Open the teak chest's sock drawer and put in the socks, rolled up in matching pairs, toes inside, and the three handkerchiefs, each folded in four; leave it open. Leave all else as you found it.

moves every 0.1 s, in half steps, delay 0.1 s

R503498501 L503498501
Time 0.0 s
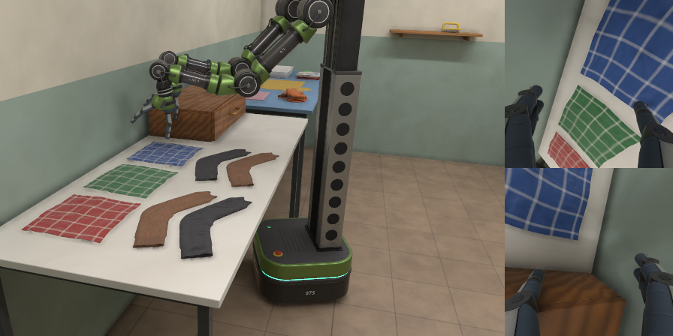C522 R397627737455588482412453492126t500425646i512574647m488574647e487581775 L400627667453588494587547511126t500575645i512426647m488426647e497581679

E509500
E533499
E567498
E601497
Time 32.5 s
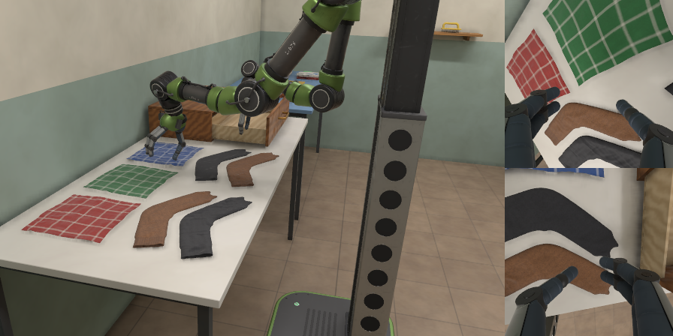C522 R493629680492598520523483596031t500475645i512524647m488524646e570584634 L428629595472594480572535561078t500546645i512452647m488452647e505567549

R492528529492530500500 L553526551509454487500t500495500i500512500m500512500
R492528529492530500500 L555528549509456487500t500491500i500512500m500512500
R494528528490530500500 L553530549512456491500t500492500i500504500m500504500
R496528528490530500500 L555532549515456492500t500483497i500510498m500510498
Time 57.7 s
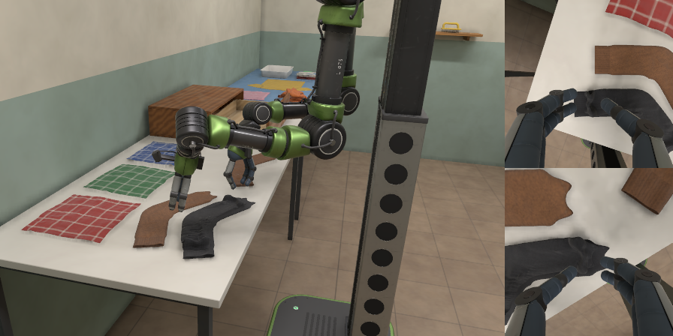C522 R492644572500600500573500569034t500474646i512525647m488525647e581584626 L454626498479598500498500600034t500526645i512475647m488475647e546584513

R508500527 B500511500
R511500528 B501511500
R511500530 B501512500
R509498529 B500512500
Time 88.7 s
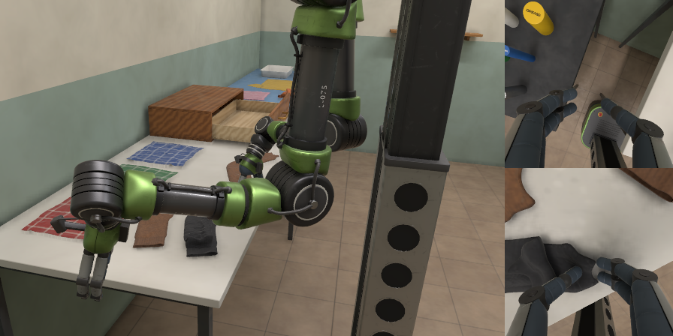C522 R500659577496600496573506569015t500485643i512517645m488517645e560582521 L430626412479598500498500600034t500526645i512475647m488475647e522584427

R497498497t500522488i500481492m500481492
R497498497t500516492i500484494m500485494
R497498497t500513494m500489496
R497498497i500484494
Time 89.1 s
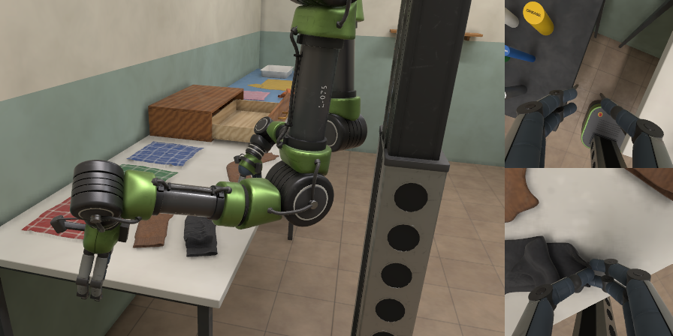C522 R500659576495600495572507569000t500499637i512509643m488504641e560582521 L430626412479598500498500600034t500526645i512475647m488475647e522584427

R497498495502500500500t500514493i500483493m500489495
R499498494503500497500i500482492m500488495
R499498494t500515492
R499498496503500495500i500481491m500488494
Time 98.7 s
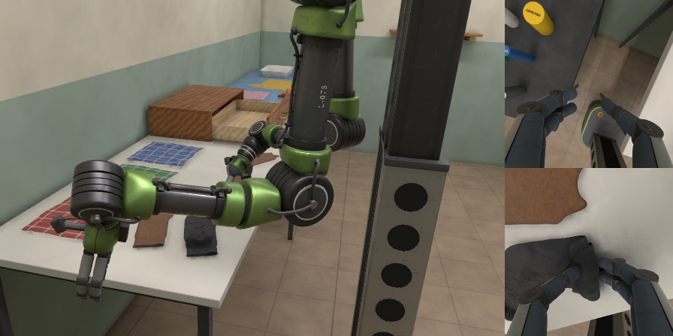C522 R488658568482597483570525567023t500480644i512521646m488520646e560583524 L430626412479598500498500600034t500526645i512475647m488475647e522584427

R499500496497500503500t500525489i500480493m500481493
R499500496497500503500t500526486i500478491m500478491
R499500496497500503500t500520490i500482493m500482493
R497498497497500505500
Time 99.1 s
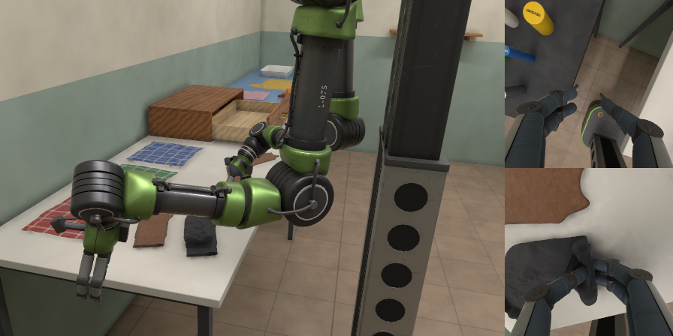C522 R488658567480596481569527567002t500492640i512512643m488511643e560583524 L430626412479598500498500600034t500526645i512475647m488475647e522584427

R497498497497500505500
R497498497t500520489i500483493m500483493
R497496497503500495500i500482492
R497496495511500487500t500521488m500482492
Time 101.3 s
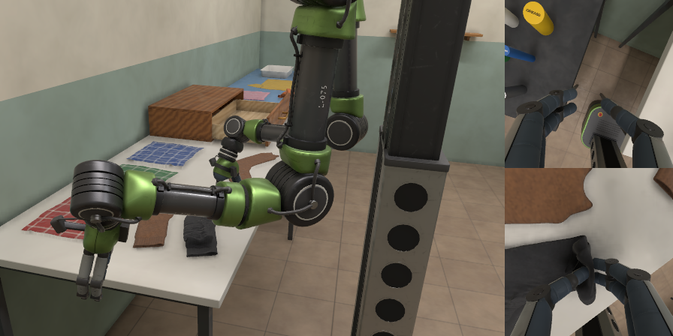C522 R485656565512598512572483567002t500492641i512512644m488511644e564583528 L430626412479598500498500600034t500526645i512475647m488475647e522584427

R496482493518500481500
R494480491521500476500
R491480488524500474500
R487480487526500471500
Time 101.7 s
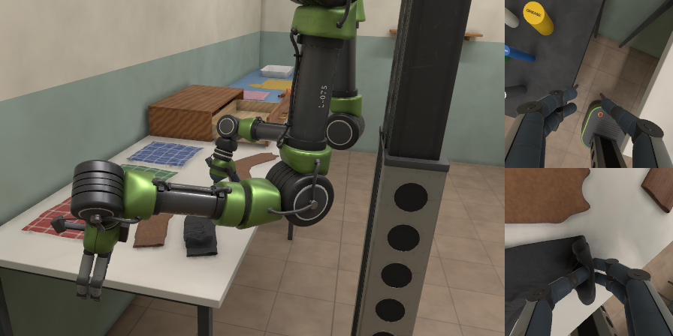C522 R485653564522595521569470565002t500493641i512512644m488511645e563583531 L430626412479598500498500600034t500526645i512475647m488475647e522584427

R486480485528500471500
R484480483528500471500
R483482481526500471500
R479484480526500471500t500520489
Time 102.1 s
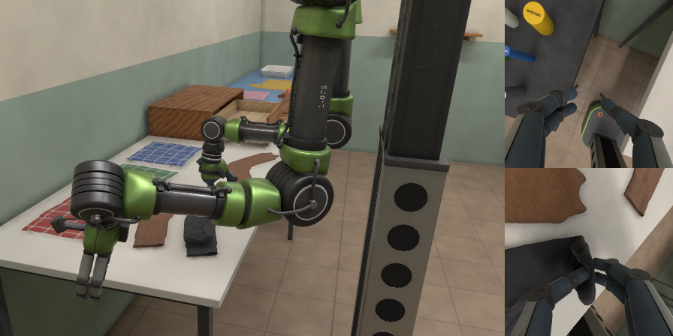C522 R482650562537586536562449559001t500493640i512512644m488511645e556584534 L430626412479598500498500600034t500526645i512475647m488475647e522584427

R476488477526500471500
R473492472526500473500
R468498469526500473500i500480491
R464506463526500473500
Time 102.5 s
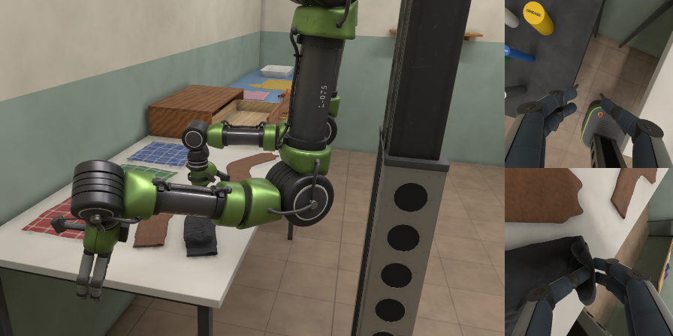C522 R479648559550572548552431550001t500494640i512512645m488512645e545584536 L430626412479598500498500600034t500526645i512475647m488475647e522584427

R462512462525500475500
R465520465518500481500
R470522470510500489500m500479490
R478522478505500495500
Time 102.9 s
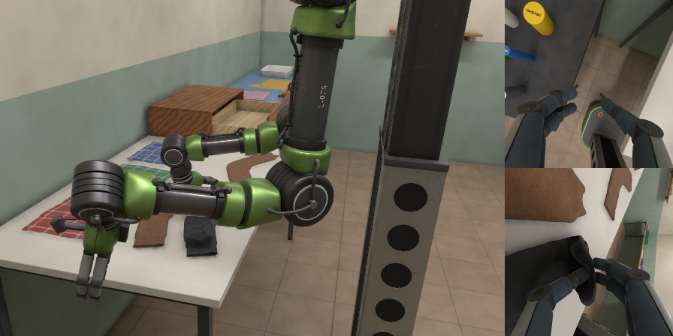C522 R473649553560556557541417539001t500494640i512512645m488512645e530582534 L430626412479598500498500600034t500526645i512475647m488475647e522584427

R486520485i500479490
hold
hold
Rt500520489
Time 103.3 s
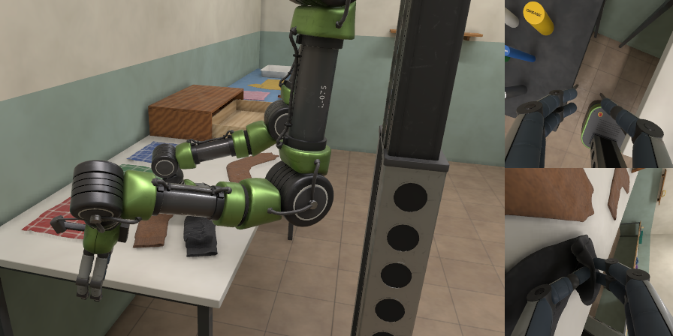C522 R469653550561553559538415537001t500494640i512512645m488512645e523580533 L430626412479598500498500600034t500526645i512475647m488475647e522584427

R502500500
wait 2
R500498500492500508500t500517491i500481491m500481491
R500496498485500516500t500515492i500483492m500482492
R500494498479500524500t500514494i500484493m500484493
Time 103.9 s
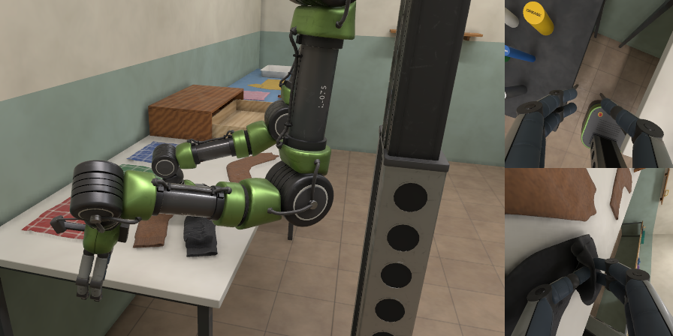C522 R469653550560556557540417539001t500494641i512512645m488512645e524580533 L430626412479598500498500600034t500526645i512475647m488475647e522584427

R500494498477500524500t500513494i500485493
R498496499479500524500t500508497i500489496m500489496
R497498497482500519500t500498502i500497499m500497499
R497500497484500518500t500490504i500503501m500503501
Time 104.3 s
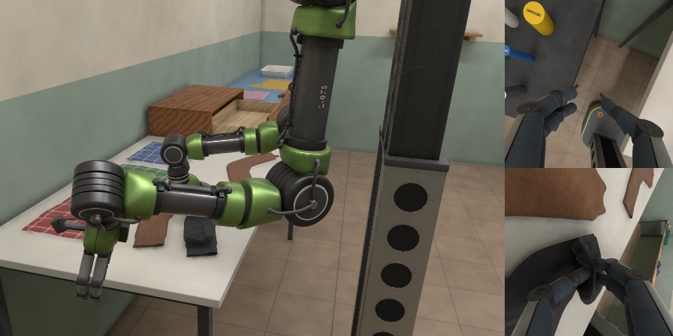C522 R468653549552570549551429548002t500493641i512512646m488512646e532582535 L431626412479598500498500600034t500526645i512475647m488475647e522584427

R497502495483500516500t500488504i500505501m500506501
R497502495482500519500t500488503i500506501m500507501
R497502497480500521500t500493501i500505500
R497500497479500524500t500497500i500503500
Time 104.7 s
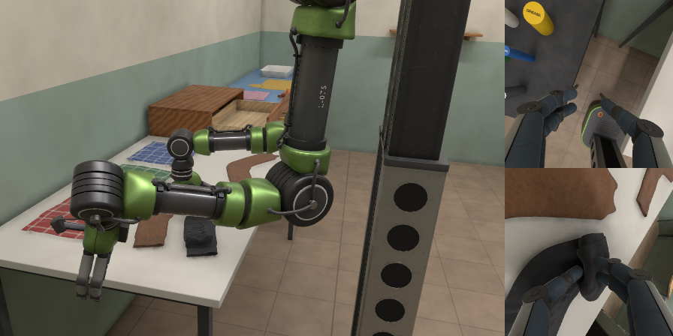C522 R467653548544579542557439555019t500481646i512517647m488517647e537583535 L430626412479598500498500600034t500526645i512475647m488475647e522584427

R497500497477500524500i500502500m500502500
R498502499476500526500
R500502498472500529500t500499500i500502500
R500502500470500530500m500501500
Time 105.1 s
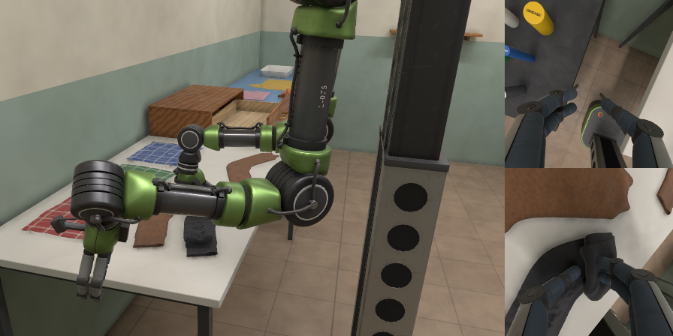C522 R466654547532590530565456562023t500479645i512519647m488520647e544584536 L431626412479598500498500600034t500526645i512475647m488475647e522584427

R502498500472500529500t500498500i500502500m500502500
R502492500477500526500
R502484501482500521500t500498500i500502500
R502478501485500516500
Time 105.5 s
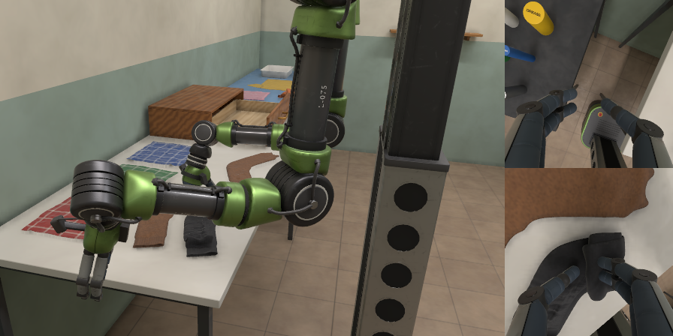C522 R466653547516597516570477567026t500478646i512521647m488521647e553584535 L431626412479598500498500600034t500526645i512475647m488475647e522584427

R505476503487500513500t500498500i500502500m500501500
R507476504487500513500t500499500
R510476508487500513500t500499500m500502500
R513474509487500513500t500499500i500501500
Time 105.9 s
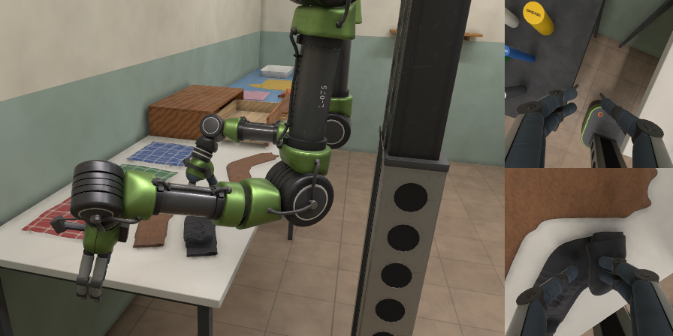C522 R466650547508599508572489569030t500476646i512523647m488522647e557584534 L430626412479598500498500600034t500526645i512475647m488475647e522584427

R513474509487500513500t500498500i500502500m500502500
R513474509487500513500
R513474511487500515500t500498500i500503500m500503500
R516478515487500515500t500498500i500502500
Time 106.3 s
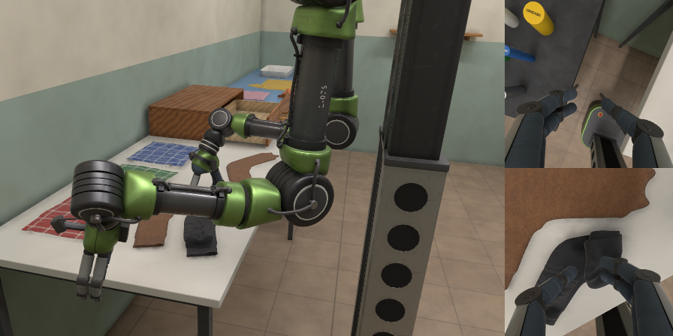C522 R468645548500600500572500569033t500474646i512525647m488524647e561583532 L431626412479598500498500600034t500526645i512475647m488475647e522584427

R521482520487500513500t500497500i500503500m500503500
R524486521489500513500
R524486521488500511500
R518490514492500508500
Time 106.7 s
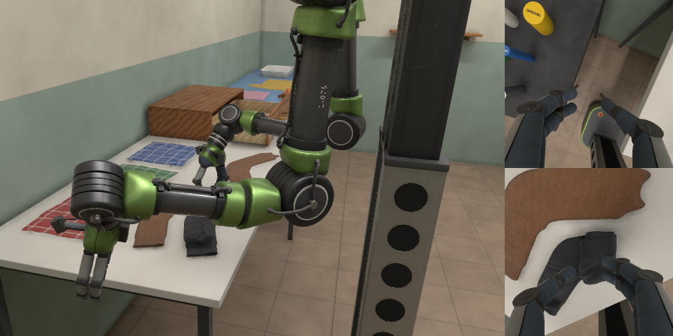C522 R470642551492599493572511569039t500471646i512527647m488527647e564583529 L430626412479598500498500600034t500526645i512475647m488475647e522584427

hold
hold
hold
R508508506499500502500
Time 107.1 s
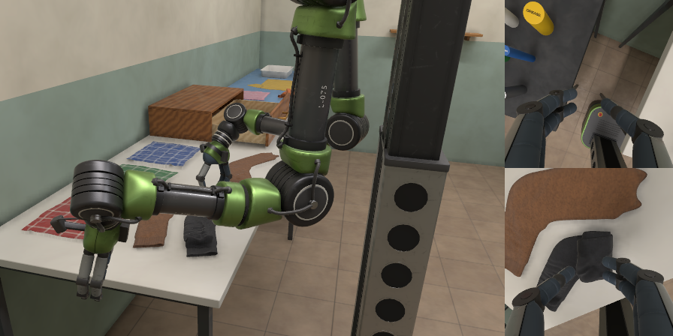C522 R472641552489599490572515568039t500471646i512528647m488527647e565583528 L430626412479598500498500600034t500526645i512475647m488475647e522584427

R513518511495500505500t500501500i500499500
R518526516494500508500
R519526518494500508500m500499500
R519526518494500508500
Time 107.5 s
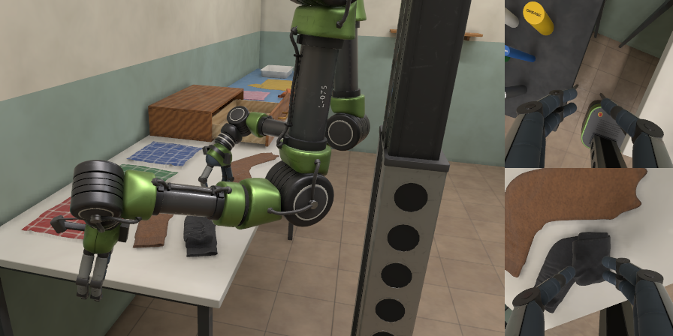C522 R473644554487598487571518568038t500472646i512527647m488527647e565583527 L430626412479598500498500600034t500526645i512475647m488475647e522584427

R518526516494500508500
R518528516494500508500
R516528517494500508500
R513530513492500508500
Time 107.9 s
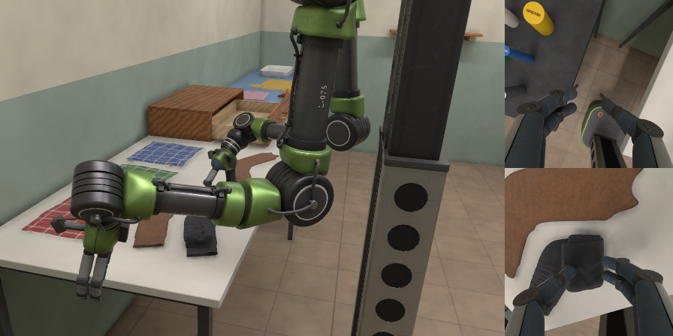C522 R476649557482597484570524567038t500472646i512527647m488527647e564582525 L430626412479598500498500600034t500526645i512475647m488475647e522584427

R508532508492502508500
R505536505492500508500
R505534503494500508500t500501500m500499500
R502524501494500508500t500505499i500496499m500495499
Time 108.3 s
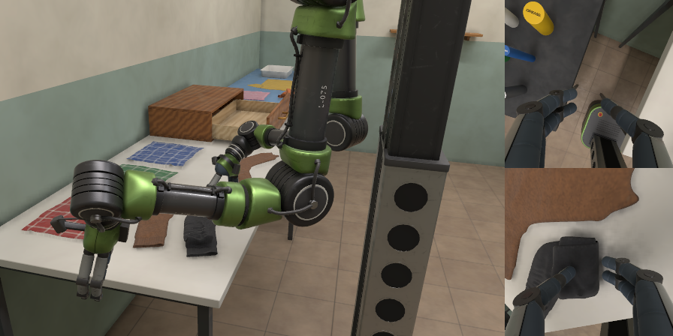C522 R477655558478595479569531566038t500472646i512527647m488527647e563583525 L430626412479598500498500600034t500526645i512475647m488475647e522584427

R502514500494500508500t500504500i500496500m500496500
R500504498493500506500t500507498i500494499m500494498
R499502496495500505500t500515495i500488497m500488497
R499500496495500505500t500502500i500498500m500498500
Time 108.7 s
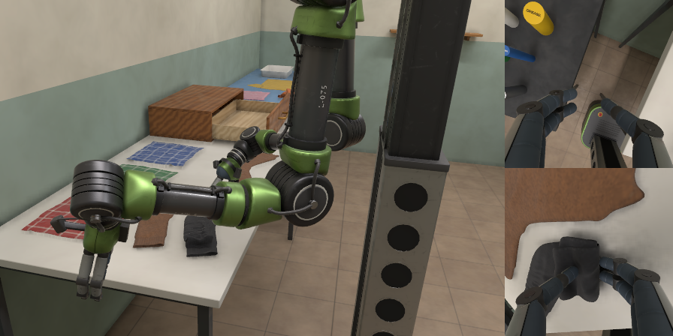C522 R477657558474593475568536564027t500478645i512522646m488521646e561583526 L430626412479598500498500600034t500526645i512475647m488475647e522584427

R499500496495500505500t500509497i500493498m500492498
R500500498494500508500t500516494i500487496m500486496
R498500499494500508500t500524488i500480492m500480492
R497500497t500521490i500482493m500482493
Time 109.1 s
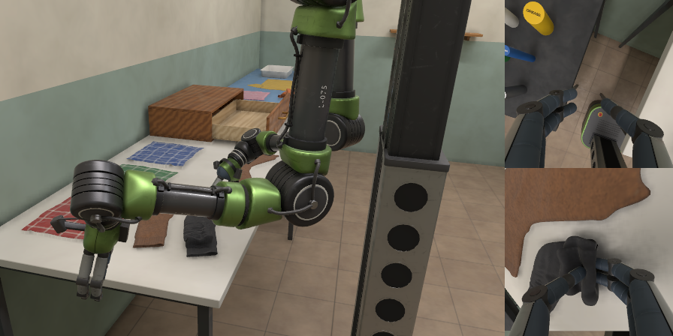C522 R476657557471592472566540563004t500491641i512512644m488511644e561583526 L430626412479598500498500600034t500526645i512475647m488475647e522584427

R497498497495500505500t500516492i500485495
R499498496i500486495
R499496496497500503500t500518491i500484494m500483493
R497494497503500497500t500520489i500483492m500482492
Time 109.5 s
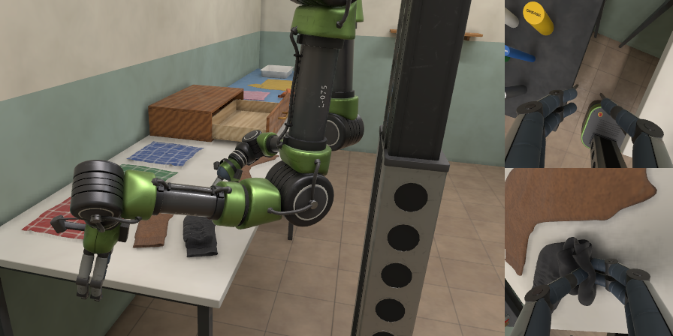C522 R476657557468590470565543562002t500491641i512511644m488510644e560583526 L430626412479598500498500600034t500526645i512475647m488475647e522584427

R497494495512500489500t500521489
R497492495518500481500t500521488i500482491m500481491
R497492495522500478500
R497492495521500476500t500521488i500482492
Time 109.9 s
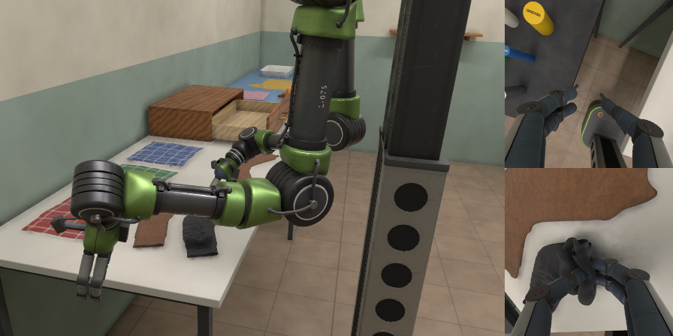C522 R475656556475594476568535565002t500492641i512510644m488510644e561583526 L430626412479598500498500600034t500526645i512475647m488475647e522584427

R497494495521500476500
R497494497521500476500
R497494497522500478500i500481491
R499494496523500478500
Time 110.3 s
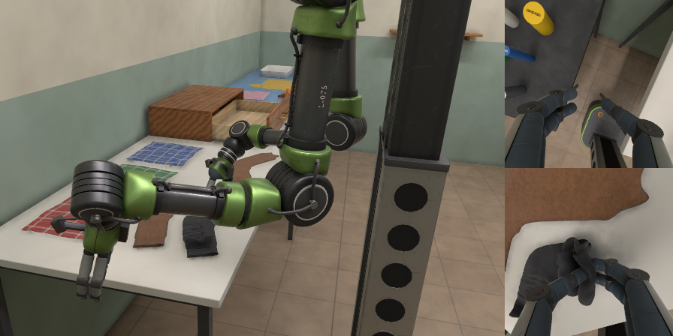C522 R475656556488599488571517568001t500492641i512511645m488510644e563583527 L430626412479598500498500600034t500526645i512475647m488475647e522584427

R499494496522500478500
R500494498515500484500
hold
hold
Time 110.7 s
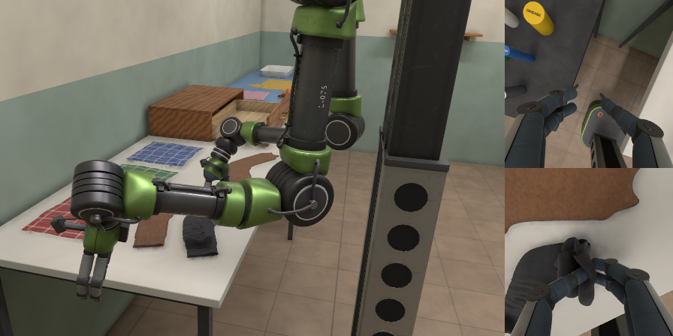C522 R474655556499600499572501569001t500493641i512511645m488511645e563583529 L430626412479598500498500600034t500526645i512475647m488475647e522584427

hold
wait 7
R501496498505498497500
R499490496509496494500
R499482494516492488500
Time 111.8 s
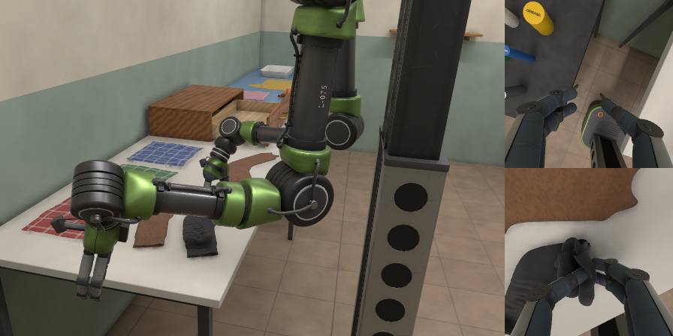C522 R474655556500600500572500569001t500493641i512511645m488511645e563583530 L430626412479598500498500600034t500526645i512475647m488475647e522584427

R498478490519488483500
R497474486523486478500m500479490
R494472483527484475500
R493472481529482475500
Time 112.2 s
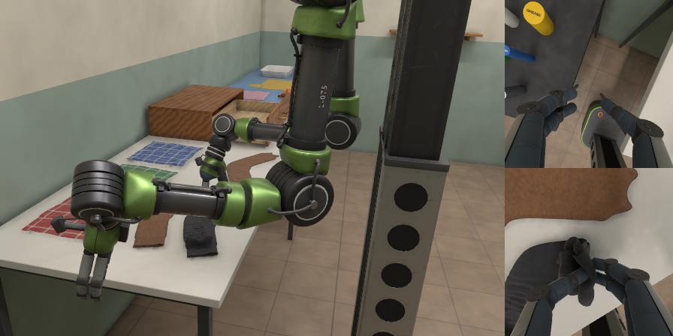C522 R474651554508599510568487573001t500493640i512511645m488511645e561583532 L430626412479598500498500600034t500526645i512475647m488475647e522584427

R493474479529482476500t500520489
R494474477528478479500
R495476472528476481500
R494476468527472483500
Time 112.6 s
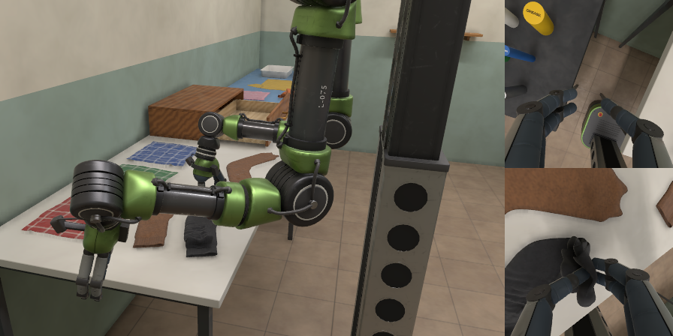C522 R473647552520594528556465575000t500494640i512511645m488511645e557584535 L430626412479598500498500600034t500526645i512475647m488475647e522584427

R494478465527472485500i500480490
R491480461527472485500
R492484459527472485500
R490488457528470487500
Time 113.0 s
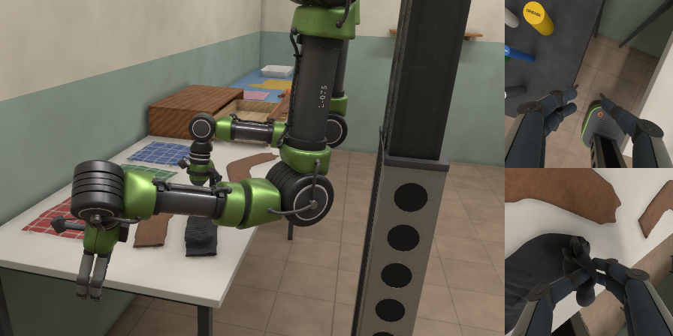C522 R472643546522586546540448576000t500494640i512511645m488511645e552584536 L430626412479598500498500600034t500526645i512475647m488475647e522584427

R492494457528470487500
R491500455527468492500
R490502451525466494500
R491506447524464496500
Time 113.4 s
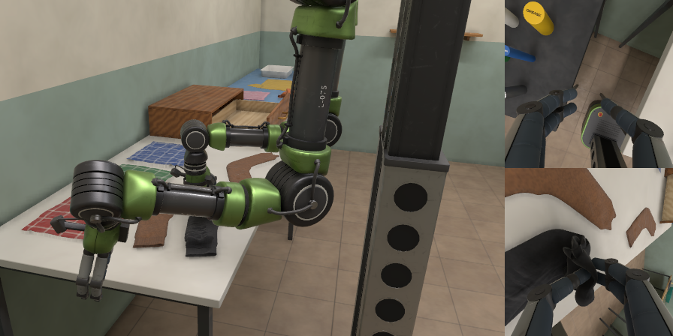C522 R470642539519575564523434571000t500495640i512511645m488511645e547584535 L430626412479598500498500600034t500526645i512475647m488475647e522584427

R491508445524464496500m500478489
R491512445524466496500
R489514447522466497500
R489520447518466498500
